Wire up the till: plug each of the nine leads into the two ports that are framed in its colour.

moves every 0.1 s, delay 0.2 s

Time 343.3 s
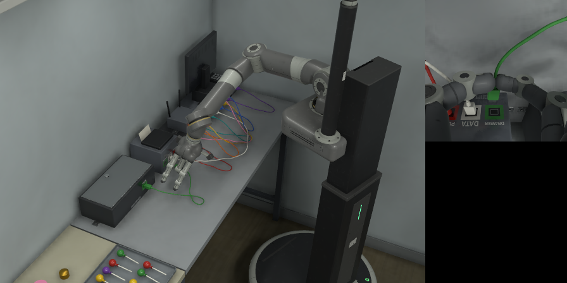C537 R472873695476597510452497412000t500487658i530607670m500508660r470607670e547778763

R498499501
R496499502500498500500
R494499504499497501500
R492499505499497501500
R491499506499497501500e504504503
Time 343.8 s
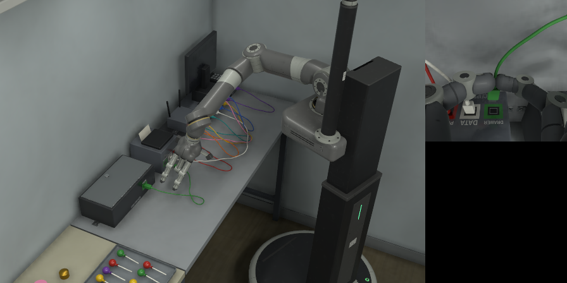C537 R471873696476597510453497412000t500487658i530607670m500508660r470607669e546778763

R491499505500496501500
R493499504500497501500
R495498503499498501500
hold
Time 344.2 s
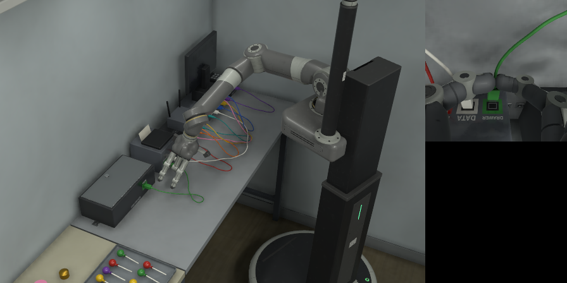C537 R467873698474596507458496409000t500487658i530607670m500508660r470607669e548779764

R499500501
hold
R500500500
hold
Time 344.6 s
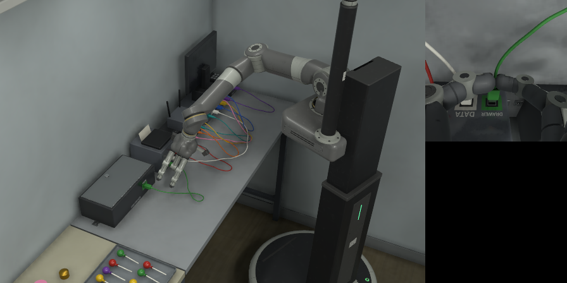C537 R466872699473596506460495409000t500487658i530607670m500508660r470607669e548779765

R500499501501500501500
R499499502
R497499502
R496500502500499500500
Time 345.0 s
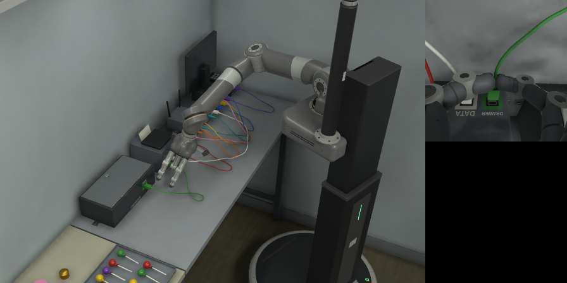C537 R465872699473596507460495409000t500487658i530607670m500508660r470607669e548779765

R496500502
R497500501
hold
hold
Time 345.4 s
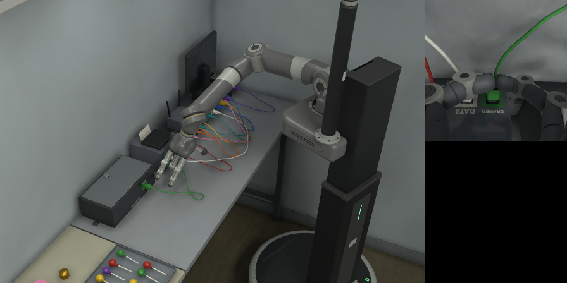C537 R464872700473596507460495408000t500487658i530607670m500508660r470607669e548778764

hold
R499500501499500498500i500501500m500497498
R498500502498500495500i500502499r500502499
R496501502498500492500i500502499
